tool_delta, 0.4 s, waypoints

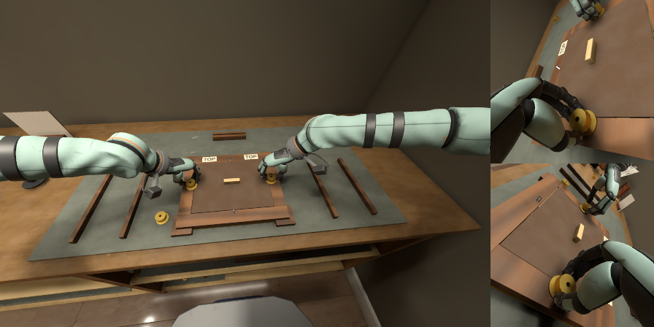R 89 411 312, 0 100 0, -99 0 11, 24, tips 12 20 105, 20 57 105, 5 56 106. L -160 412 289, 0 100 0, -68 0 -73, 17, tips 3 -25 103, 22 -56 106, 4 -53 104. Base. Camera 465, 1 75 67, 100 -2 0

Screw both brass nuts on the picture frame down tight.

R500500500500500500516t500490499i500510500m500511499 L502501500500500518518t506513501i500489499m501487500 B500500500
